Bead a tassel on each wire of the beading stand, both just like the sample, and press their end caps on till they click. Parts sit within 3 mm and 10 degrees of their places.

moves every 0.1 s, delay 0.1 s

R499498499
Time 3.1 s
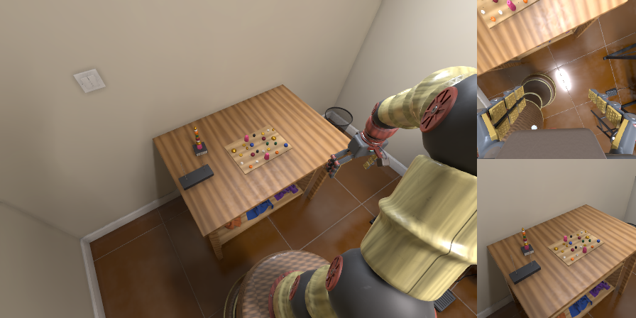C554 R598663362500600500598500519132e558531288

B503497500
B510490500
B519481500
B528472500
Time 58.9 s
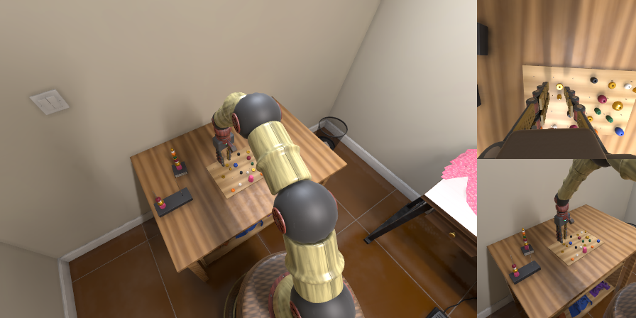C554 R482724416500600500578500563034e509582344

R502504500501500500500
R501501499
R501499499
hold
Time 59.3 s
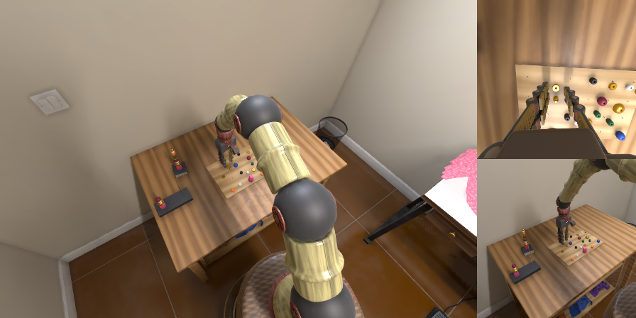C554 R484727417500600500578500563034e510584345

hold
R501500499
R501501498
R501503498
R501503499
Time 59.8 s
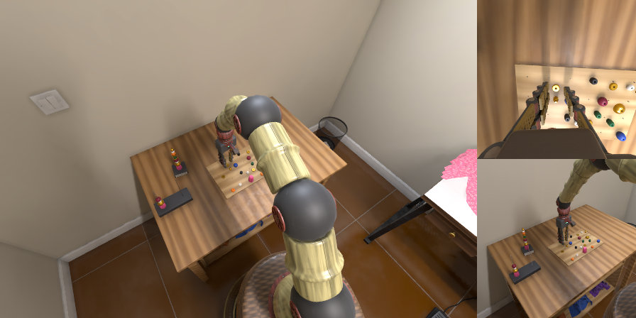C554 R484728417500600500578500563034e510585346

R501504499
R501504499
R501504499
R501504499
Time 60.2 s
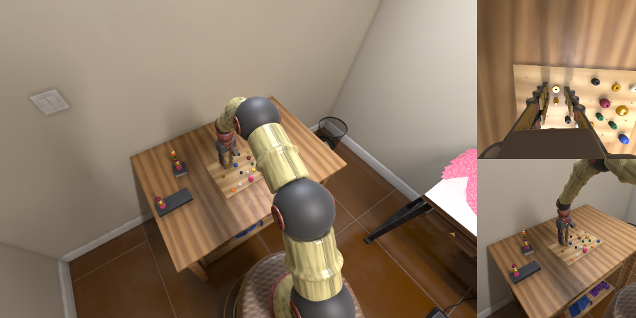C554 R484731417500600500578500563034e509586346

R501504499
R501503499
R501502500
R501502499
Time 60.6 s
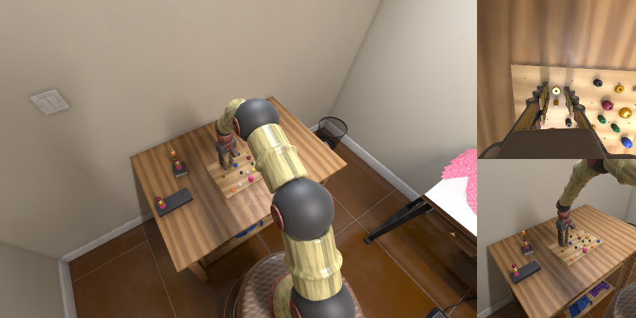C554 R483733417500600500578500563034e509588347

R501502499
R501498499
hold
hold
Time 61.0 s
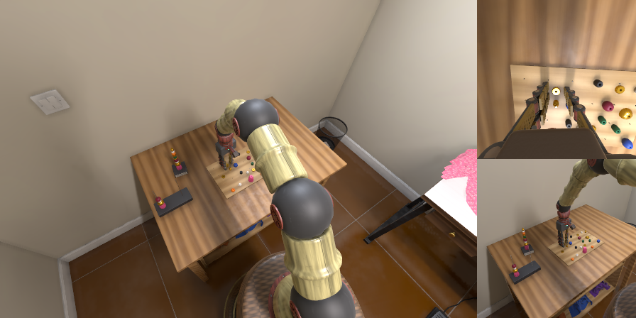C554 R483733417500600500578500563034e509588347

hold
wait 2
R501498499500500500478
hold
hold
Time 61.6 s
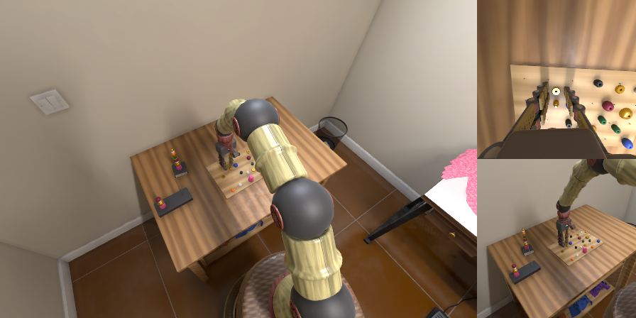C554 R483733417500600500578500563034e509588347

hold
hold
hold
hold
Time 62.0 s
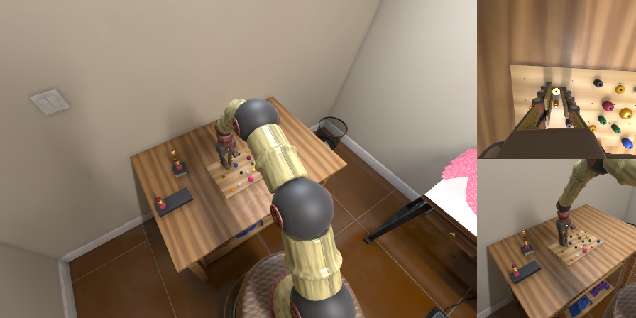C554 R483733417500600500578500563019e509588347

hold
hold
R501498499500500500490
hold
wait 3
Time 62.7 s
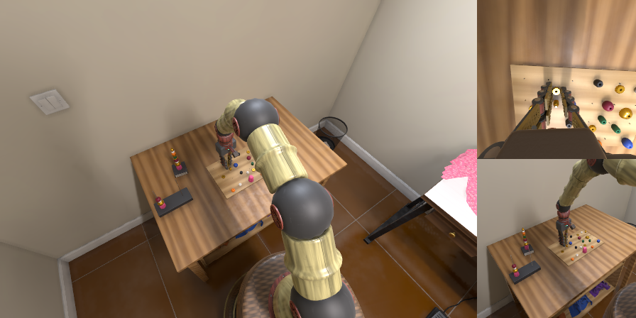C554 R483733417500600500578500563018e509588347

hold
hold
R500490498
R497481496
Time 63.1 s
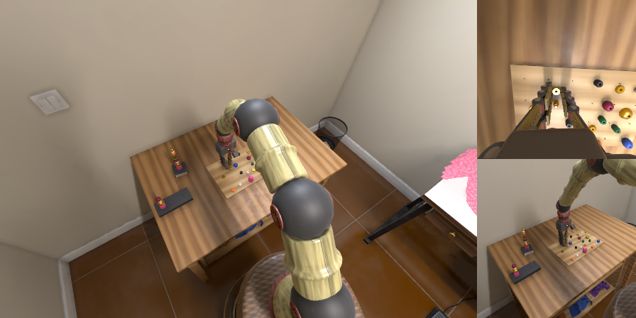C554 R483733417500600500578500563018e509588347

R489468490
R482461483
R476457478500501500500
R473458476
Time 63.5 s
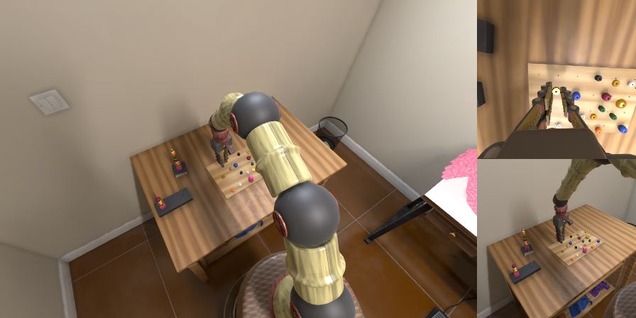C554 R476718411500600501578499562018e507576339

R470460475499502500500
R469462474
R468464472499502501500
R467465471499502501500
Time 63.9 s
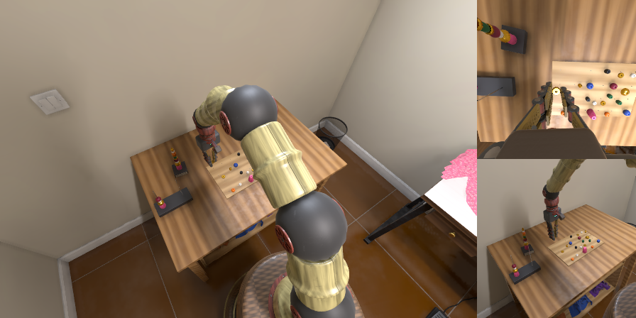C554 R463702400500600501580499561018e503565328

R466468470499502500500
R464470469499502500500
R463474468
R462476467499502501500
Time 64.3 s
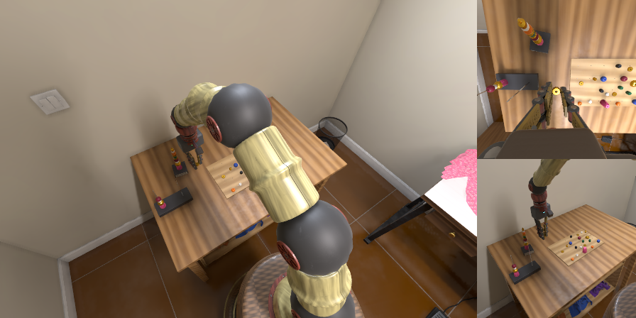C554 R450691389500600501581499559018e500559321

R461481467
R460484466500502500500
R459489465500502500500
R459492465
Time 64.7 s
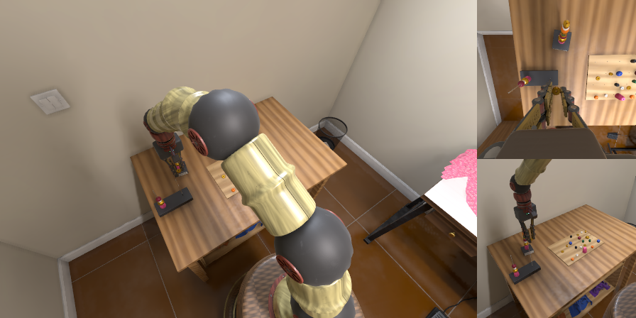C554 R433684376500600501583499556018e494556312

R461498467499501501500
R464502470499501501500
R471506474
R478507480
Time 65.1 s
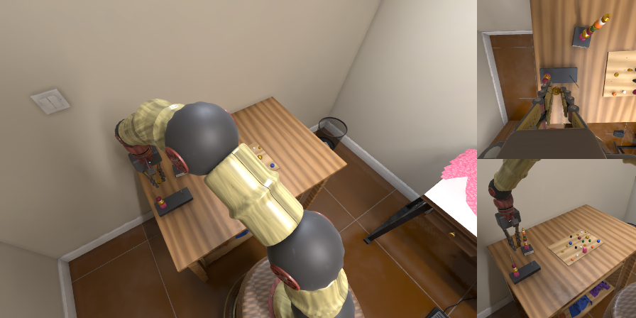C554 R416685362500600500583500555018e485557306

R486506486500501501500
R492504491
R498502496
R501501499
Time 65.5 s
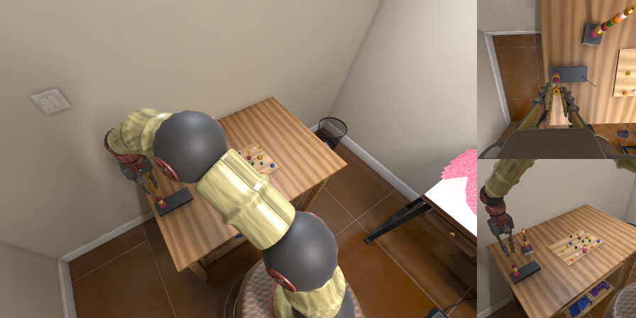C554 R411688358500600500584500554018e482559305

hold
R501499499
hold
hold
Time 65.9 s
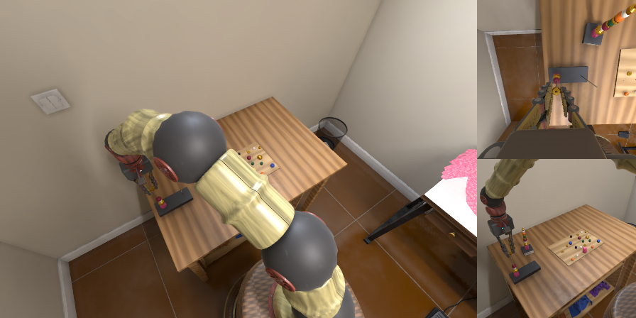C554 R411688358500600500584500554018e482559305

hold
R502499499
R502500499
R502502499
R501503499
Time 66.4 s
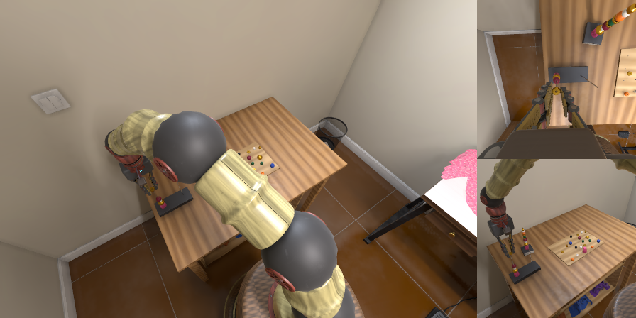C554 R411689358500600500584500554018e481560305

R501504499
R501504499
R501504499
hold
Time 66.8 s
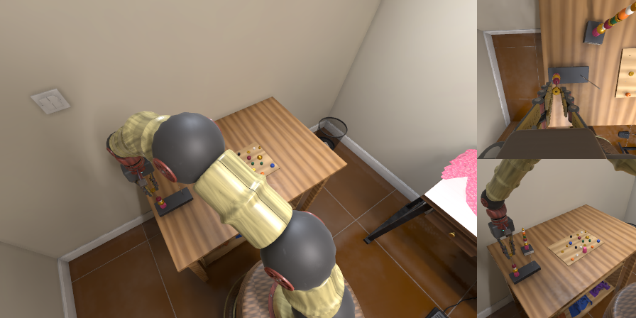C554 R411691358500600500584500554018e481561305

R501499499
hold
hold
R502504499
R501512499
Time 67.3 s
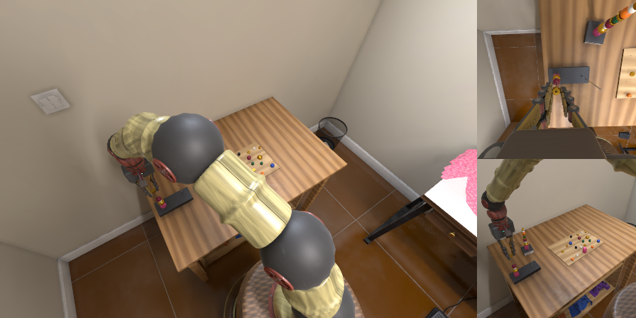C554 R411692358500600500584500554018e481561305

R501521499
R501525499
R501524499
R502519499
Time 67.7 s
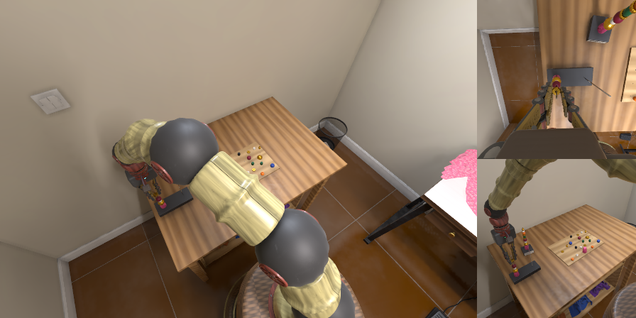C554 R411703357500600500584500554018e477567308

R502513499
R502507499500500500512
R501502499
hold
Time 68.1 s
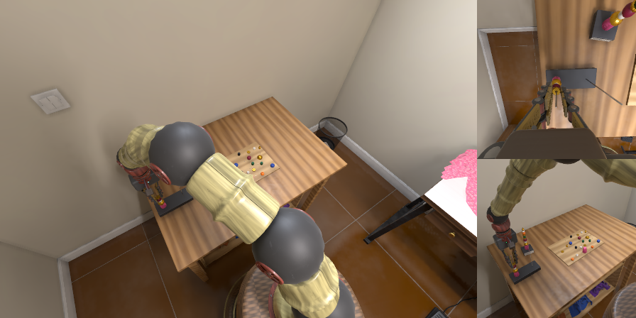C554 R411707357500600500584500554018e476569309

hold
hold
hold
hold
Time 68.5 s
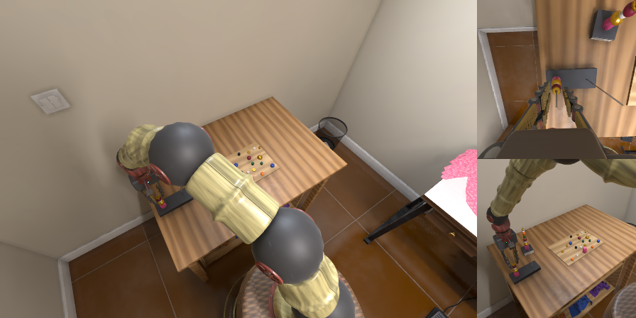C554 R411707357500600500584500554030e476569309

hold
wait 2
R506494493
R511490485
R519483475
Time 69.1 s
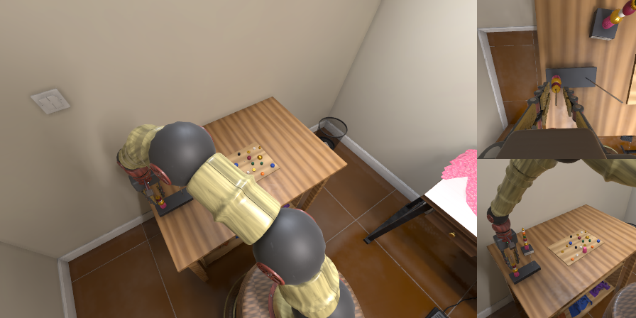C554 R413706356500600500584500554030e477568308

R526478469500499500496
R535477476500496500500
R542480489500494500500
R546486507500492500500
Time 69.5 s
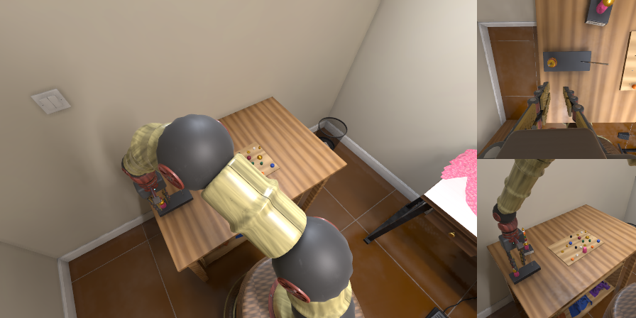C554 R424699346499600501582500558030e485557301

R547490521499491499500
R546496531499490499500
R543500535500489499500
R542503536501489499500
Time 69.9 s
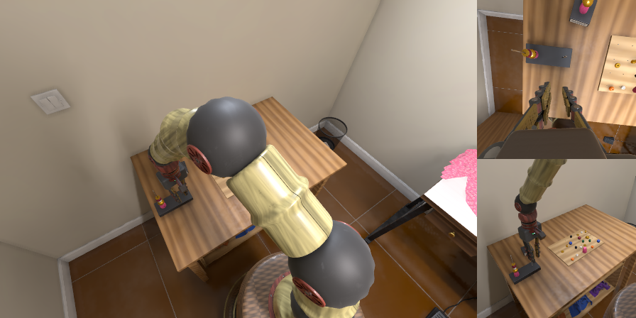C554 R442696355499600500573501568026e495551303

R541503537501488499500
R541504538501487500500
R540506538501487500500
R540508537501487499500
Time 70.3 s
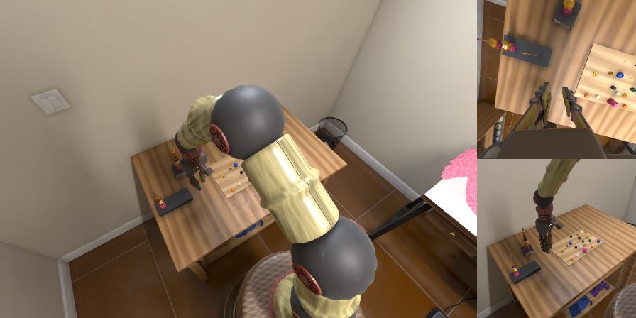C554 R461699373499600500558501581026e504553313

R540508536500487499500
R541508536501487500500
R542510535501487500500
R542511534501487499500
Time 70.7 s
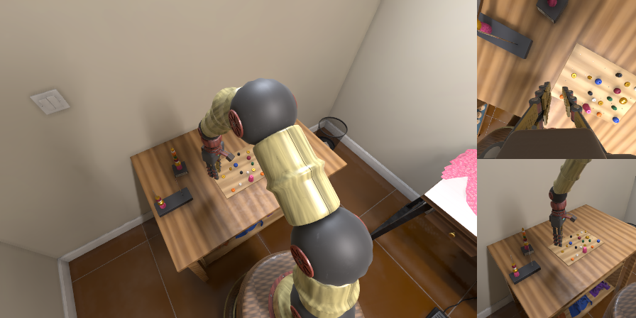C554 R476702386499600499544501590026e509556320

R542511533501487499500
R543512532501487500500
R544513531501487500500
R544514529501488500500
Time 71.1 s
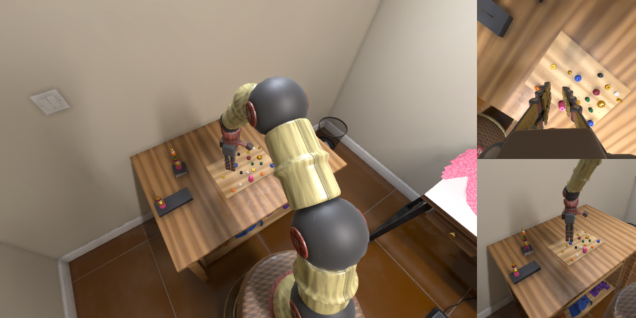C554 R495709401499600499524501597026e518563332

R545514528501489499500
R546515526501489499500
R546516524501490500500
R544518521501492500500
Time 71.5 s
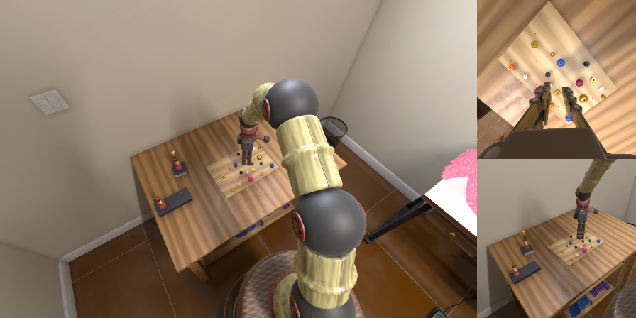C554 R511715411500600499510501600026e525569339

R541518517501493499500
R533516512501495499500
R524514508501497500500
R513512503
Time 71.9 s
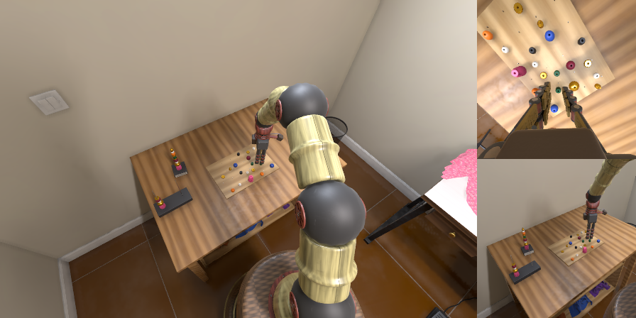C554 R527724418499600499500501600026e534578346

R505509500
R501505499501500499500
hold
hold
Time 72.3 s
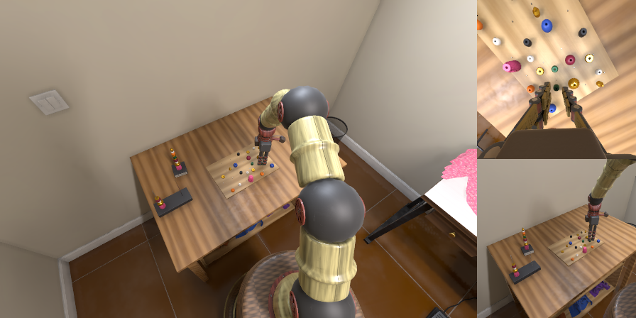C554 R529727419500600500500500600026e535580347

hold
R500500500
R499502500
R499503499
R500503499
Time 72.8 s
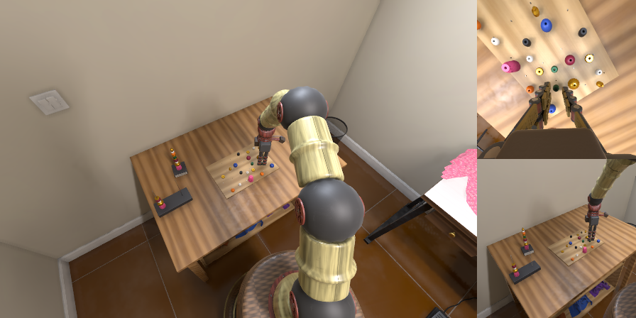C554 R528727419500600500500500600026e534580348

R501504499
R501505499
R501505498
R500504498
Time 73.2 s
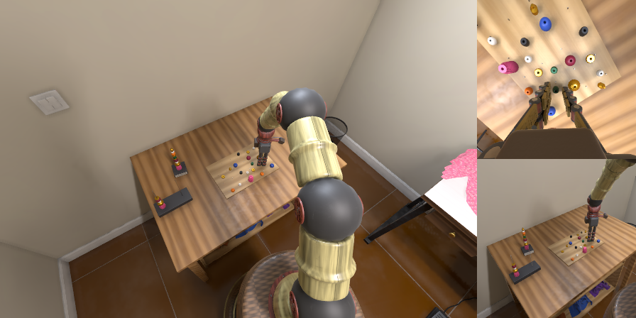C554 R528730419500600500500500600026e534582349

R500503499
R500502499
R501501499
R501500499500500500483
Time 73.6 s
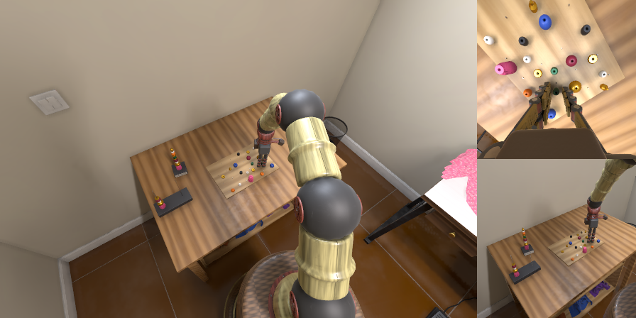C554 R528732419500600500500500600026e534583349

hold
hold
hold
hold
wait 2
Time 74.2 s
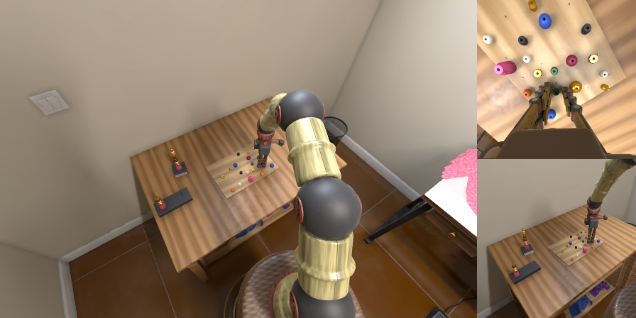C554 R528732419500600500500500600026e534583349

hold
hold
hold
hold
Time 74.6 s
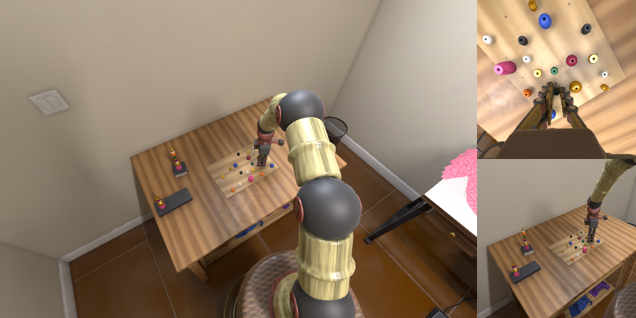C554 R528732419500600500500500600014e534583349

hold
hold
hold
R500490499
R498480498
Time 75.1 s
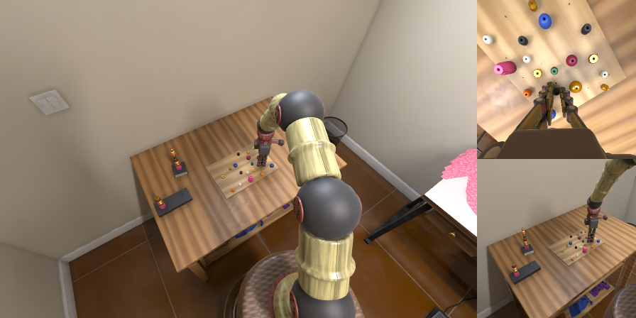C554 R528732419500600500500500600014e534583349

R490469494500501500500
R479465487500503500500
R468465483500505500500
R461468479500508500500
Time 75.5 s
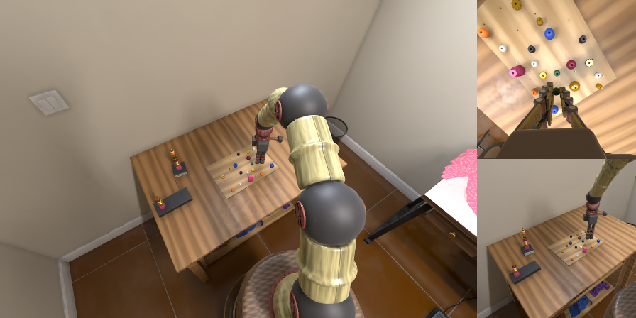C554 R524722416500600501502499600014e532575344

R458472477499510500500
R457474476499510501500
R457476476499511501500
R456477476499512501500
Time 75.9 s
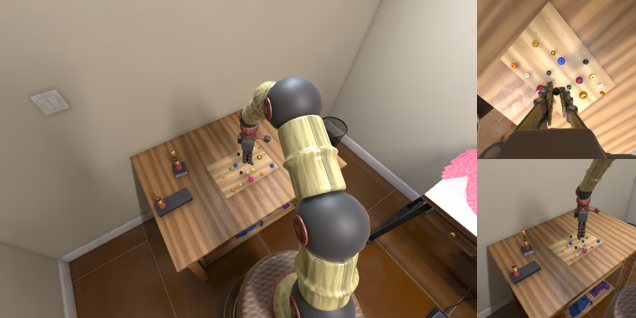C554 R507710408500600501515499599014e524565335

R455478475499513501500
R455479475499513501500
R455480475500513500500
R455480476500514500500
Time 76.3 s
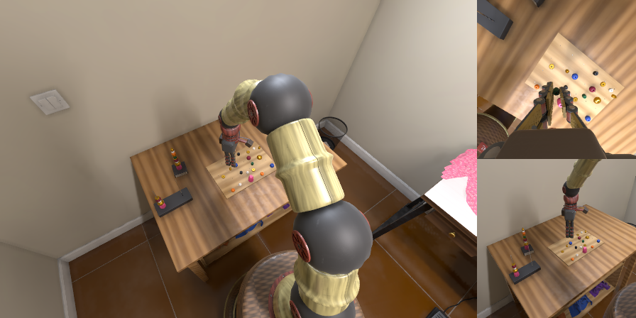C554 R488701398500600500532500595014e516559327

R454481475499514501500
R455482475499514501500
R455484475500514501500
R454484475500513501500
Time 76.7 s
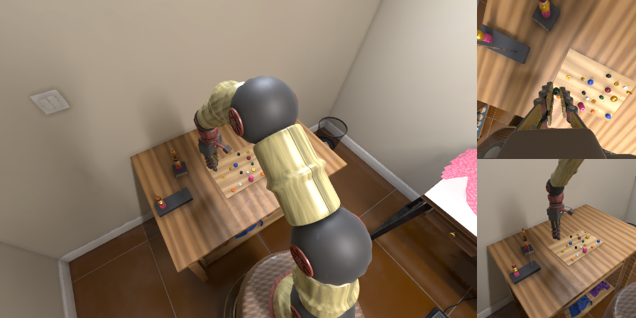C554 R469694388500600501551499586014e508555319

R454485474499513501500
R453486474499513501500
R453488474499513501500
R453488475500512501500
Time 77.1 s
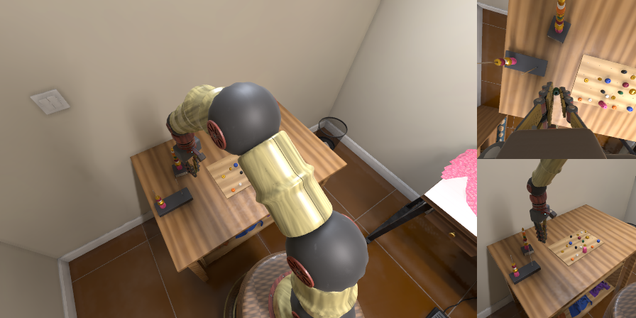C554 R449688377500600500567499575014e500553312

R453490474500511501500
R453492474500510501500
R455494475499509501500
R459497477499508500500
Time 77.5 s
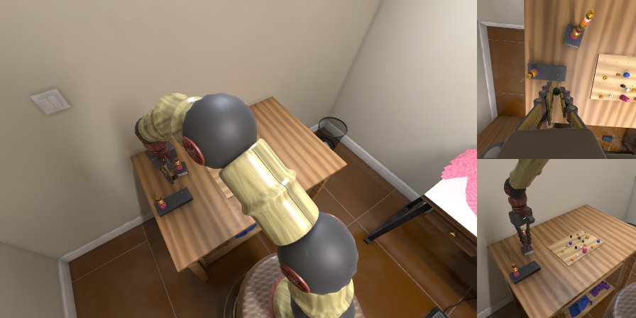C554 R426685366500600501579499561014e489555306

R466501481500506501500
R474504485500504501500
R483504490
R491503494
